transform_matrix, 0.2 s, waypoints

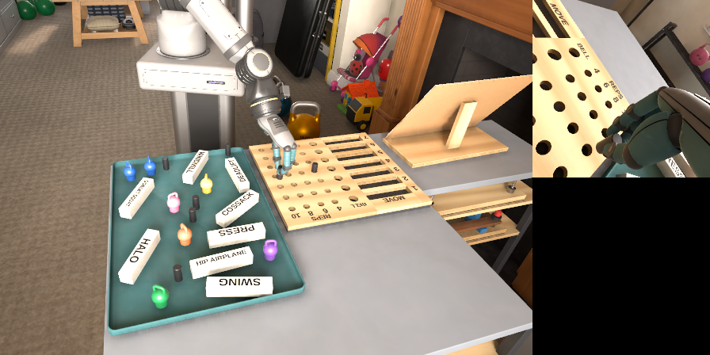R 449 303 73, 0 0 -100, 81 59 -1, 6, tips 11 30 104, 19 49 106, 3 48 105. Base. Camera 1133 298 548, -80 -3 -60, -7 100 5
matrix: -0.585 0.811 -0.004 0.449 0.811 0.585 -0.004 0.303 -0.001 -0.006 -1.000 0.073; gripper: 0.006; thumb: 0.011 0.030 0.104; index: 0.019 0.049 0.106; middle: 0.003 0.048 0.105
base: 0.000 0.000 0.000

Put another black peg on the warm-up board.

matrix: -0.586 0.810 -0.001 0.449 0.810 0.586 -0.001 0.306 0.000 -0.002 -1.000 0.066; gripper: 0.000; thumb: 0.014 0.041 0.101; index: 0.017 0.039 0.103; middle: 0.003 0.045 0.103
